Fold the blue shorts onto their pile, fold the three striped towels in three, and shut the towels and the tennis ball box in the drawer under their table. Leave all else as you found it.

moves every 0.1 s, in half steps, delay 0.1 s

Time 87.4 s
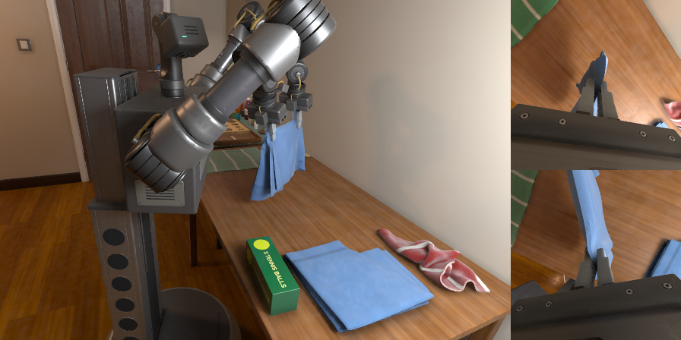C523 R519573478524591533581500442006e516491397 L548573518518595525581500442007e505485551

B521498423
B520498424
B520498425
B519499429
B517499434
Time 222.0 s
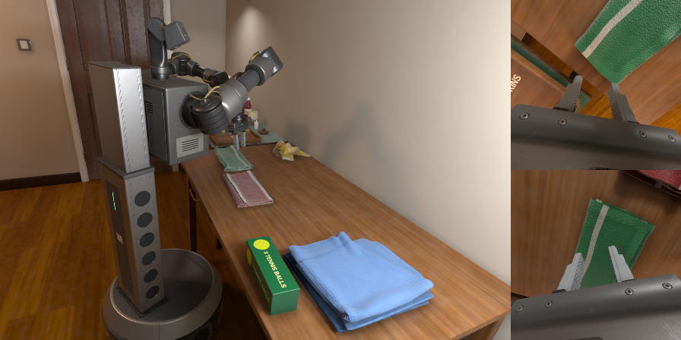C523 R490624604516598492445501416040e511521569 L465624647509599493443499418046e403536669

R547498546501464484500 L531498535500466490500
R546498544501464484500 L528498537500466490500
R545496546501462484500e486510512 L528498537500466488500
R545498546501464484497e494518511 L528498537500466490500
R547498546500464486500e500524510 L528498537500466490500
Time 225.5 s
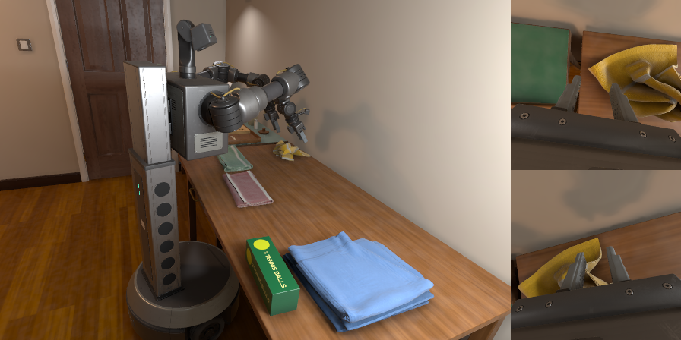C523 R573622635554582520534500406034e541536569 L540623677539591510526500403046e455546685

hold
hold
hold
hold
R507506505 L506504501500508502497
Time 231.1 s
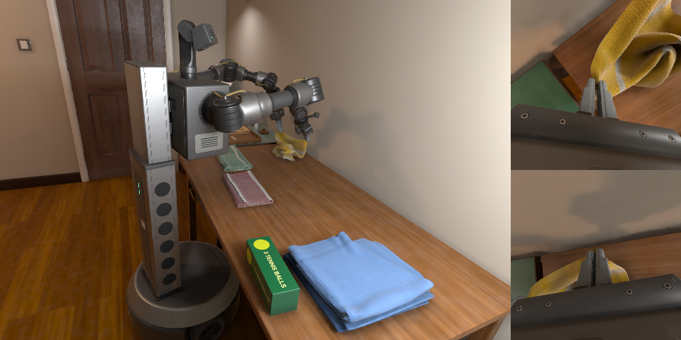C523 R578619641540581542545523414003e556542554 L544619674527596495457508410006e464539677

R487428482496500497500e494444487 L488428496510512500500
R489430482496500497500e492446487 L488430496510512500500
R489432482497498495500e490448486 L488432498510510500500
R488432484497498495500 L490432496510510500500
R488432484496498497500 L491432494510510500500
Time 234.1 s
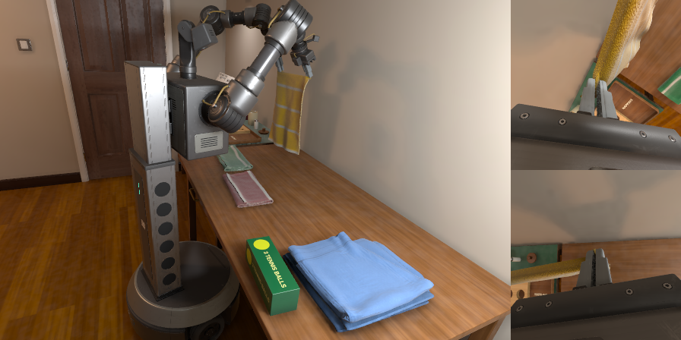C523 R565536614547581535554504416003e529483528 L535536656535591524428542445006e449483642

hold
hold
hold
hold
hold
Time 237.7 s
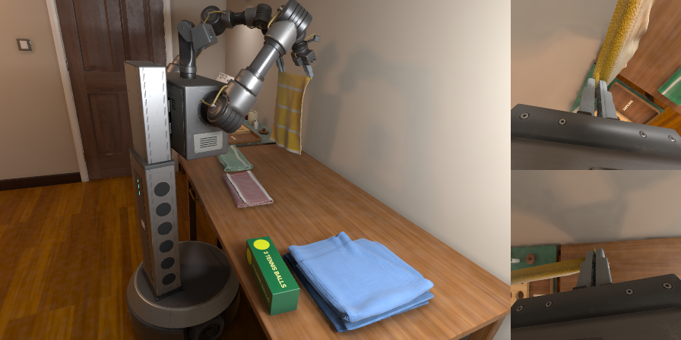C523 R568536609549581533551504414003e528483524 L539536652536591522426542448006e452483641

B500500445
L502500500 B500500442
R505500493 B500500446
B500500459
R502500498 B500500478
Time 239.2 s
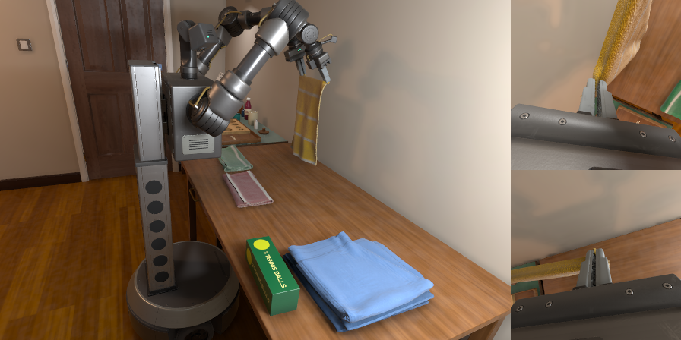C523 R578536578554581523533505406003e522483503 L559535626540591514417542465006e472483634

L500500502
hold
hold
hold
hold
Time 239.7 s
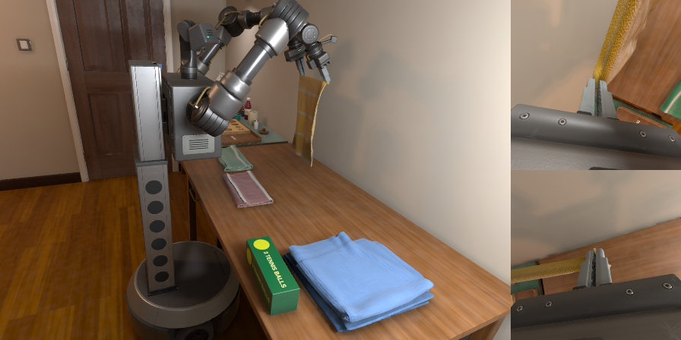C523 R578536578554581523533505406003e522483503 L559535625540591514417542465006e472483634

hold
hold
hold
R522512500499500496500 L519514509505500495500
R542522501499500494500 L539524512508500487500
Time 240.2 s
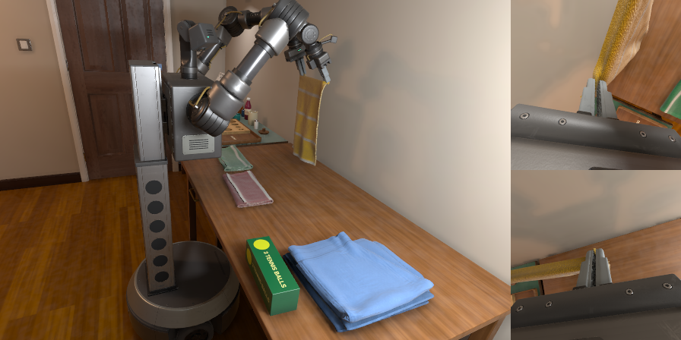C523 R578536578554581523533505406003e522483503 L560535625540590514417543465006e472483634

R554530503499500494500 L550532516508502485500
R556530503499502494500 L552532517508502485500
R552528502499502492500 L550530518509500483500
R547526499499500492500 L544526517509500483500
R531516497 L526516512
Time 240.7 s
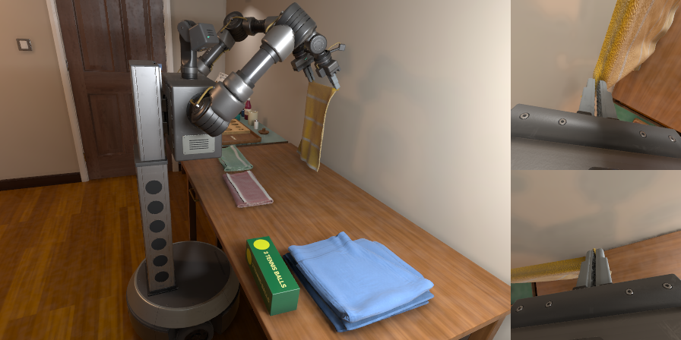C523 R590543579559578523534503406003e527488505 L572543628553583519423556470006e477488636

L511508510
R505502493498502498500 L501502508
hold
hold
hold
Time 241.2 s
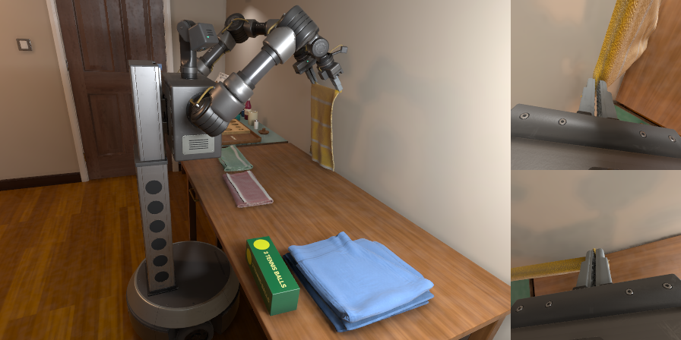C523 R593544579560576524534503406003e529490505 L575544628555581519424558471006e478490637

hold
hold
hold
hold
hold
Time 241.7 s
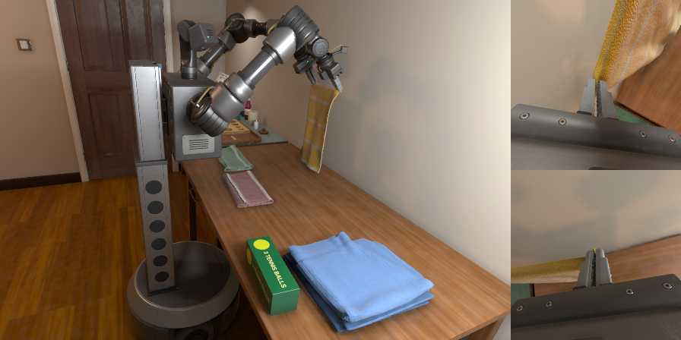C523 R593544579560576524534503406003e529490505 L575544628555581519424558471006e478490637

hold
hold
R493516491495502503500 L489516504502498502500
R482532485492502509500 L478532500499498506500
R471546481492502513500 L464548494498498512500
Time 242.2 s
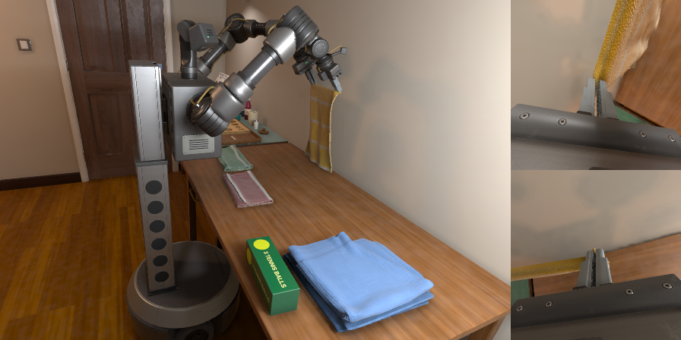C523 R591547578558579522534502406003e530490505 L573547627554582519423557470006e478490639

R461556477491502517500 L455556491496498513500
R454560472491500517500e508506489 L449558488496498513500
R450556472491500517500 L445554487495498515500
R448548471491502517500 L441550486497498516500
R444548471491502517500 L438548484498498514500
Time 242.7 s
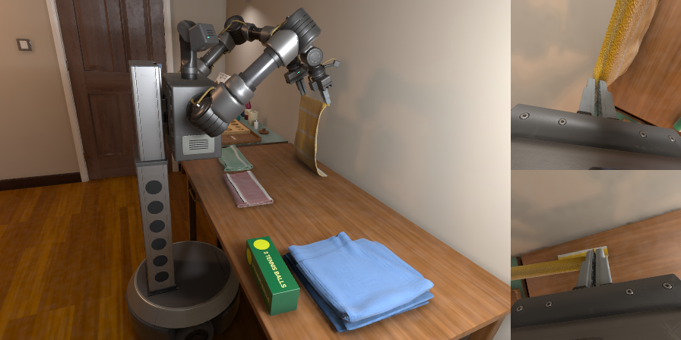C523 R580560574547587519534502406003e532492502 L562559623545588515418547468006e477492644

R442548470492502515500 L438548484498498514500
R442546470492500515500 L436548483495498515500
R442546470491500517500 L436548483495498515500
R442548470491502517500 L438548484498498514500e498504512
R444550471492502515500 L440550484498498514500e501504508
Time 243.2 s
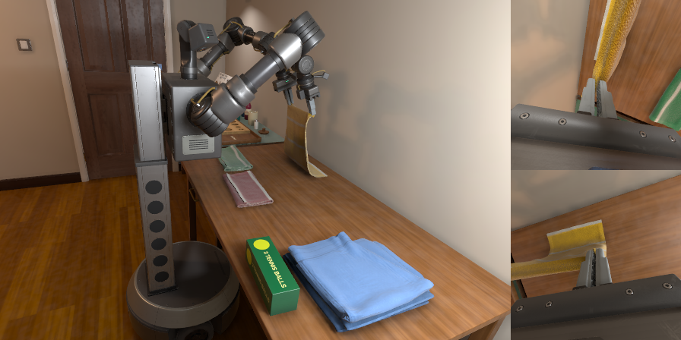C523 R562572568533594514533502406003e535494498 L544572617534594511413535467006e476493649

R446550471492500515500 L440550484498498514500
R446550471492500515500e510510500 L440550482496498513500
R446550473492500515500e510512502 L442550484496498513500
R446552473492500515500e512516504 L442552484498498514500
R444552473491500517500 L442552484498498514500
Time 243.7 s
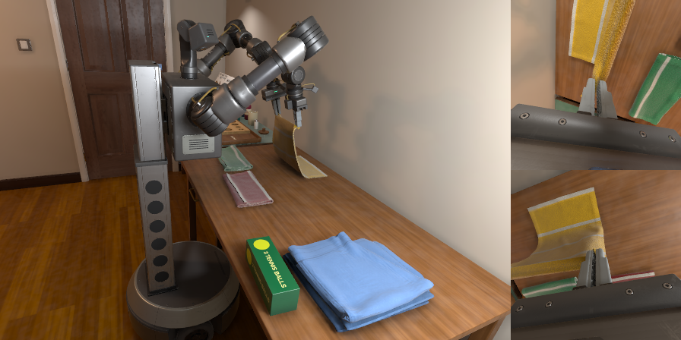C523 R549584563522597509533502406003e537497498 L530584612525597508410526465006e477495652

R446552471491500517500 L442552482497498516500
R448554471492500515500 L442554482497500516500
R448554473492500515500 L442554484495500515500
R445554475491500517500 L444554485495498515500
R445554475491500517500 L444556485495498517500
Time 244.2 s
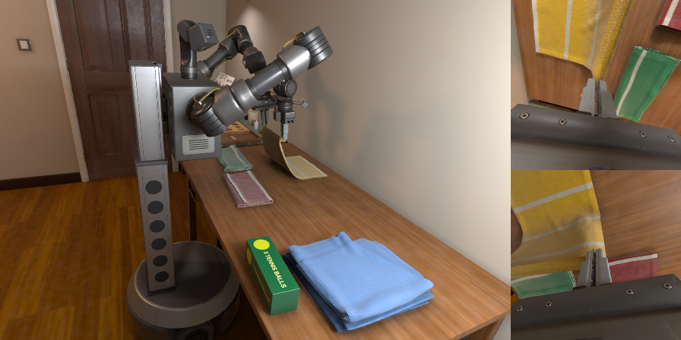C523 R533598557506600504533502405003e543505499 L515598606512599503407512464006e482503655

R448556473491500517500 L444556485495500519500e524530500
R450558474491500517500 L444558483495500519500
R451556476492500515500 L448556483497500520500
R459546479492498513500 L455546489497500516500
R470534483494498511500e508522513 L466534495498500512500
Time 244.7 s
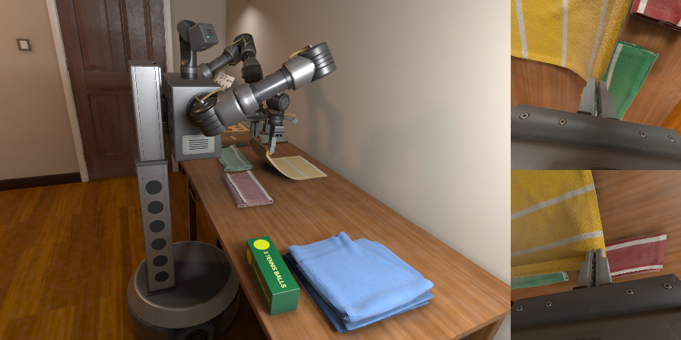C523 R521611552494600499532501405003e548513502 L503611602498600499407497464006e487510655

R482518489e503510507 L480520499499498508500
L490508500
R499502494
hold
hold
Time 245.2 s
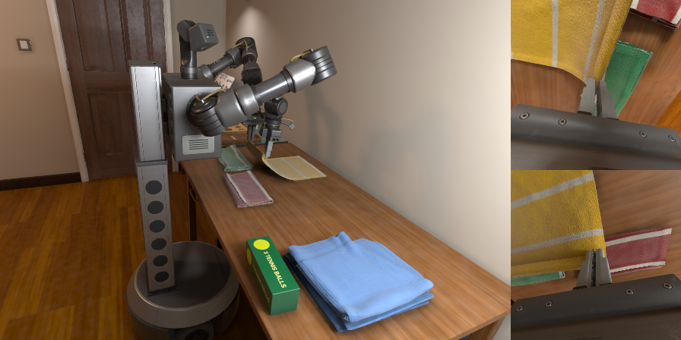C523 R518614551490599498533501406003e549516504 L500614601494600497407493464006e490514655

hold
hold
R512502504499500496500 L507508509
R524502512502498490500 L518514515
R539502521505498483500 L529522523
R546502526506498479500 L538526526
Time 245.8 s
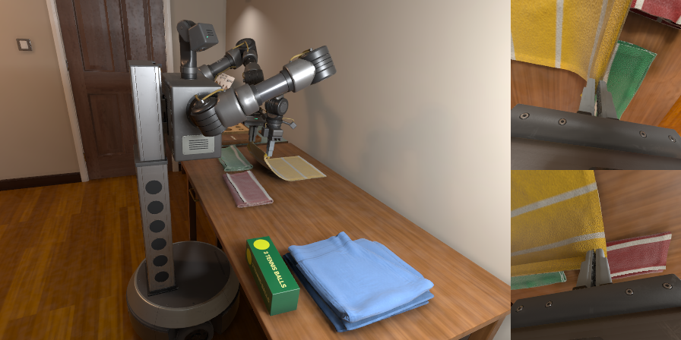C523 R521614553495600499533501406003e549516505 L502616602494600497407493464006e490515656

R550508526508498477500 L541528525
R553514525508498477500 L541526525502500500500
R553524521508500475500 L541526525
R551530521508500475500e502516527 L539528525
R547534520508500477500e504520527 L535530522
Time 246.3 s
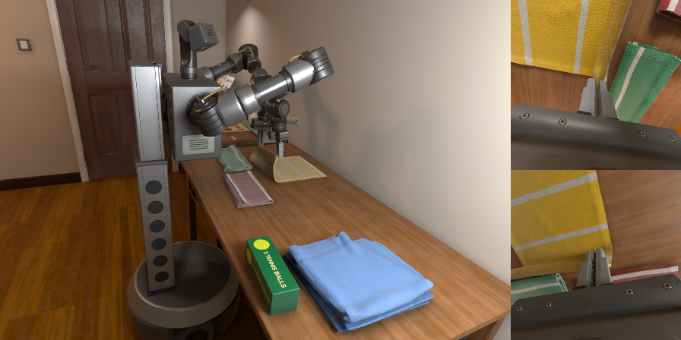C523 R536619561518598507534501406003e549518511 L515623608494600497407493464006e493523658

R546534518508500477500e503524529 L533532520
R542538515508500477500 L531532519502500498500
R540542515508500475500 L530536517
R537544512508500477500 L526538516502500498500
R533546511510500477500 L522540514503500496500e513522492
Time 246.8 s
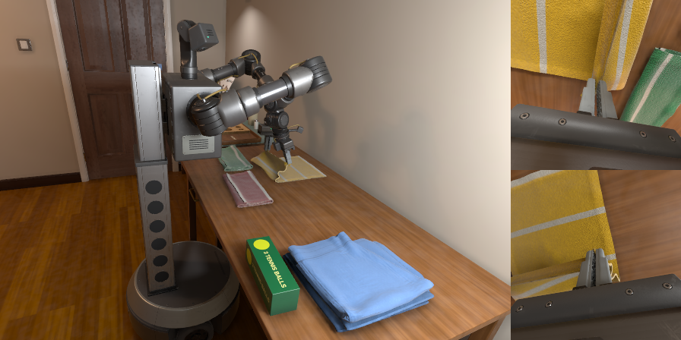C523 R546627565535592514534501406003e550524517 L523630612495600497407494464006e496528657

R527548508508500477500 L518540511503500494500
R523548506507500479500 L515542508505500495500
R517542505505500483500 L511536508505500495500
R512534502504500488500 L505528507
R506518499 L501516504502498498500
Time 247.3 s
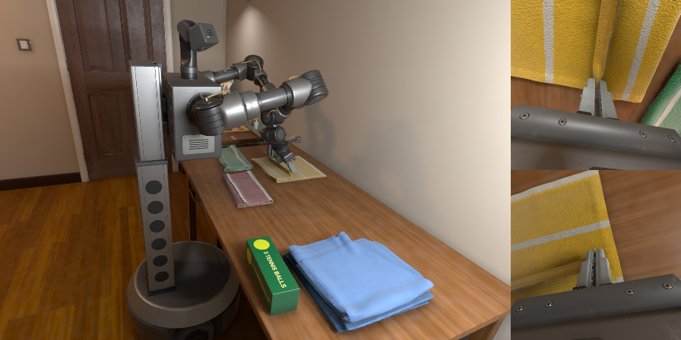C523 R552639568551584520535502406003e551538527 L527640614499600499407499464006e499535656

hold
R501502496498500498500
hold
L497502504500500500500
hold
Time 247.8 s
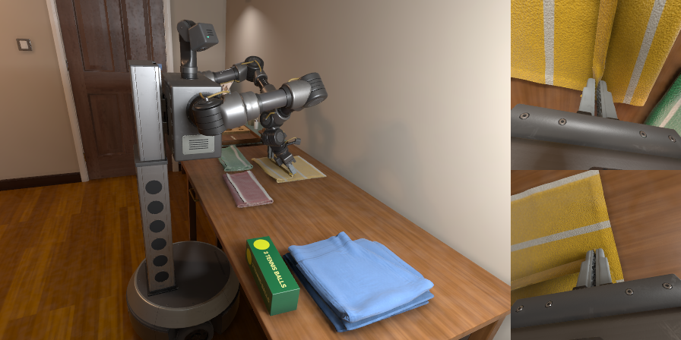C523 R552640568552583521535502406003e551539527 L528641614500600500407500464006e499535656

hold
R493494493498500502500 L494498501
R482486489497500506500 L492492499
R470476487494500509500 L486484498
R464470484494500511500 L483480495
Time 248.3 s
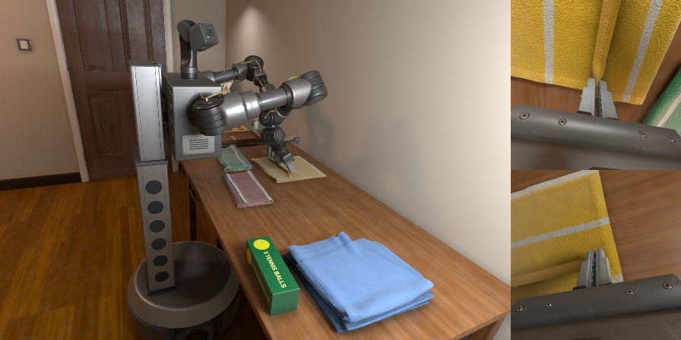C523 R549637566549585520535502406003e550535527 L526639613500600499407500464006e498534656

R458468483494500511500e486454500 L481478495
R457468481494500513500 L479478494
R455470480492500513500 L477476492
R457472479492500515500 L477476492
R464478482494500513500 L479482493
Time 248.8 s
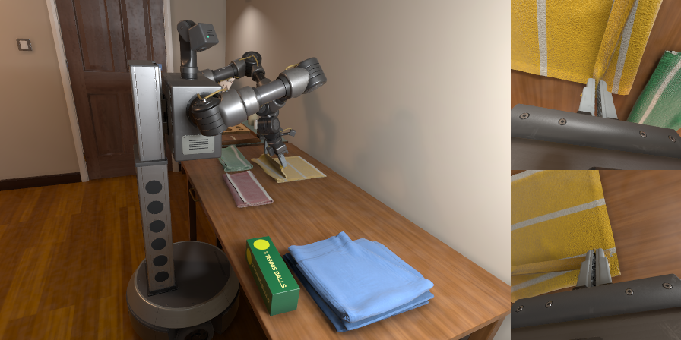C523 R538628562539591516535501406003e547525525 L521632611500600499407500464006e496529657

R474484486494502509500 L483486495
R485492490
R495498495498500502500
L497502504
hold
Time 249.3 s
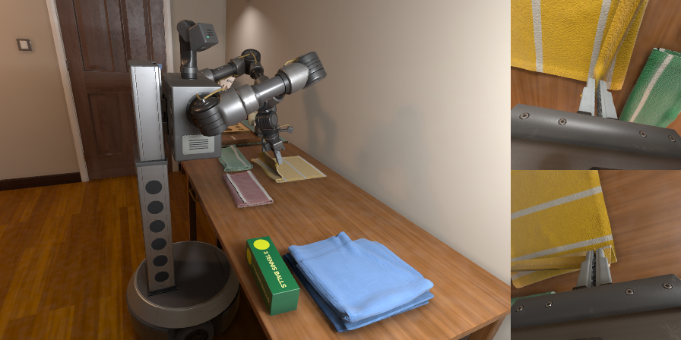C523 R534626561535593514534501406003e546522524 L519630610500600499407500464006e496527657

R499502496
hold
R508506501498500498500 L503506505
R517512505501500496500 L509510508
R527518506501500492500 L513514510
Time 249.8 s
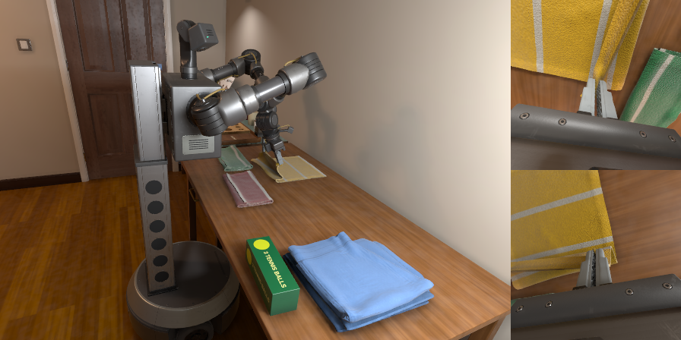C523 R536627562536592515534501406003e547523524 L520631611500600499407500464006e496528657

R533524509502500490500 L516518511
R533528509504500490500 L516522511
R531528509504500490500 L518524511
R529532507504500488500 L519528509
R525536508502500488500 L517530509
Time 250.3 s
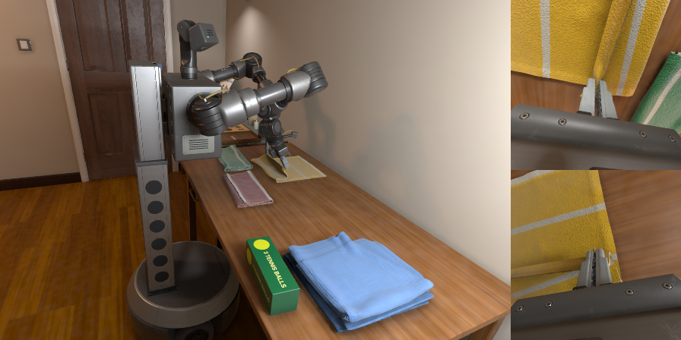C523 R544633565544588518535502406003e550531526 L525636613500600499407500464006e498532657

R519540505502500490500 L515532510
R515538505503500492500 L511532508
R510532502e502528511 L507528505
R506526499 L504522503
L500514502
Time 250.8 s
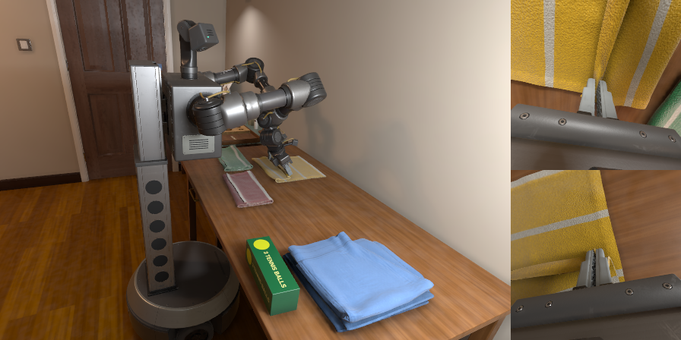C523 R548642566549585520535502406003e551539529 L528643614500600499407500464006e500538656

R501508496498500500500
hold
hold
R501506494498500500510 L499506504502500500505
R501506492498500500509 L501506504502500500506
R501506492 L503506505
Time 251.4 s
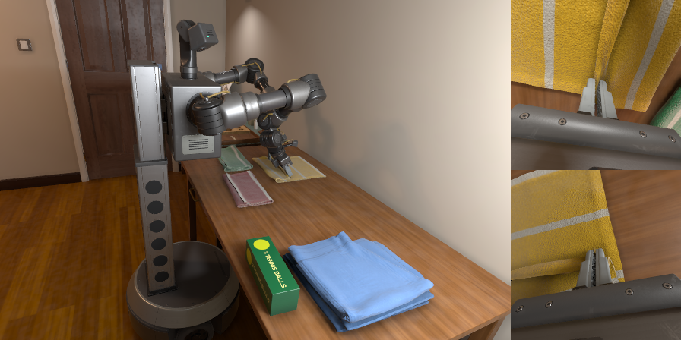C523 R548642565550585520535501406012e551540529 L528643614501600500407501464012e500538656

R501506494500500502505 L504504503500500502506
R501506494 L504502503
R501504494498500500512 L504502503500500500505
R501504494 L504500503
R501504496500500500505 L504500503500500500506
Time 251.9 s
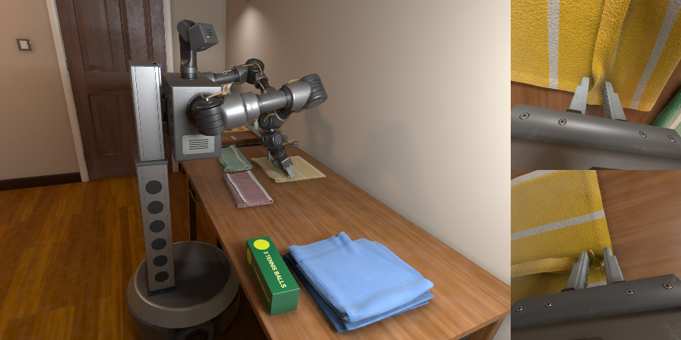C523 R549642564550585520535501406024e551540528 L529644615500600500407500464023e500539656

R501506494 L506500503
L506502501
R499504496
R498504498
hold
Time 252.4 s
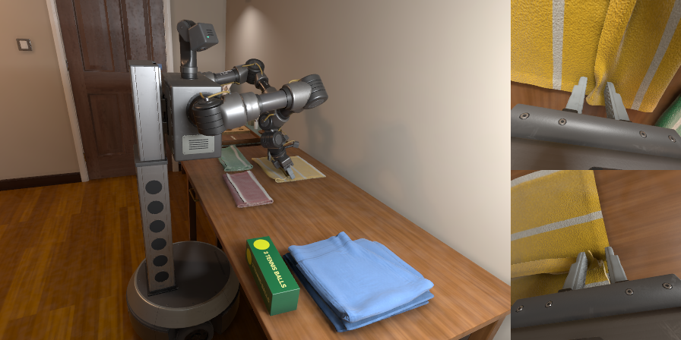C523 R549642563550584520535502406029e552540527 L530644615500600500407500464029e500539656

hold
R498486498497500506500 L504482503e497480495
R500468498496502510500 L507464505
R502460498498510514500 L513458506
R504466501499518516500 L515464507
R512474504503526517500 L517474509
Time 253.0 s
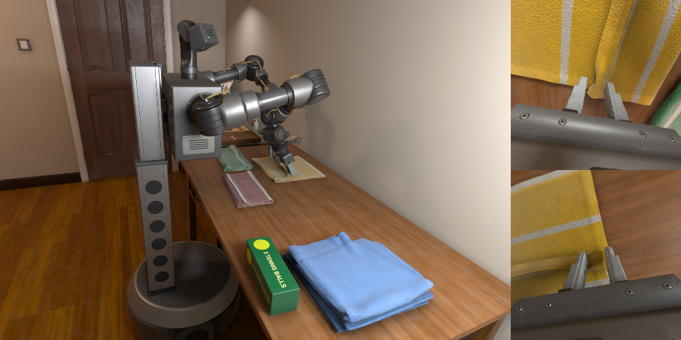C523 R549636563544588516530503405029e552532520 L533637616500600500407500464029e499533655

R519482505507532517500 L519484509
R525486508507534517500 L519488507
R529488509507534517500 L519488505
R531490511507534517500 L521490507
R532492513508536515500 L521494509
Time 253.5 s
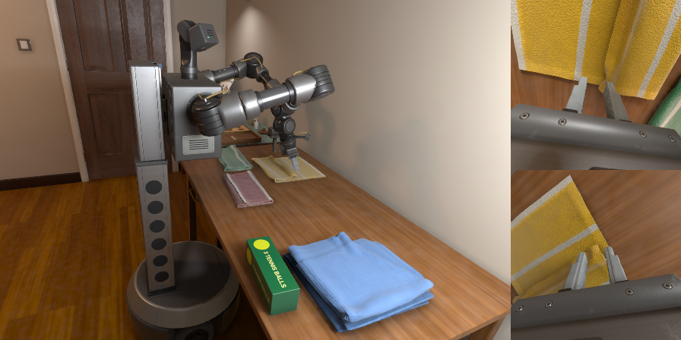C523 R556631564534594510500511401029e554531512 L538633618500600500407500464029e499531654

R534494514508536515500e504502487 L521496509
R534496514508536515500e504502488 L523496510
R533498511506534515500 L523498510
R531500511504534515500 L525500510
R531502511504536513500 L527502510
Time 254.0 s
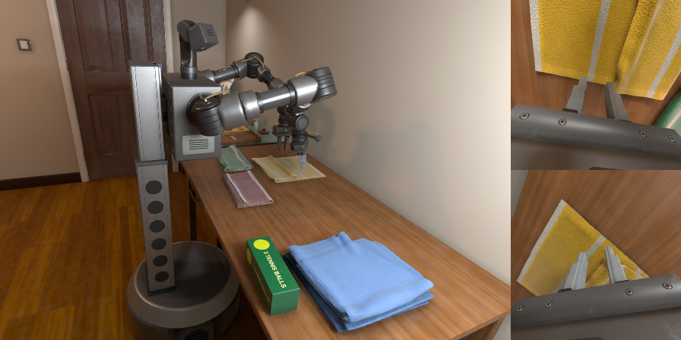C523 R564630568522597507466515407029e555533510 L544632621500600500407500464029e500531652

R532504513502538511500 L529502511
R532504513500538510500 L528502513
R530504513500538510500 L530502513
R532506513500538510500 L530502513
R533508511500536510500 L532504513
